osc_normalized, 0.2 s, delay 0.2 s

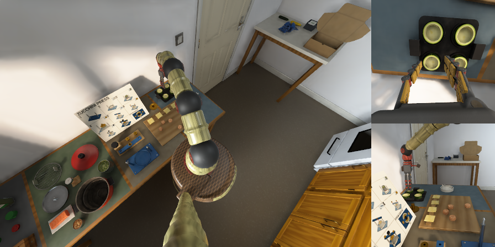R 737 -394 63, 0 0 -100, -2 100 0, 67. Base. Camera 24 138 986, 28 -33 -90, -75 -66 0

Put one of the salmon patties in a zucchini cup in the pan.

[-0.205, 0.172, 0.027, -0.004, -0.008, 0.059, 0.29, 0.000, 0.000, 0.000]
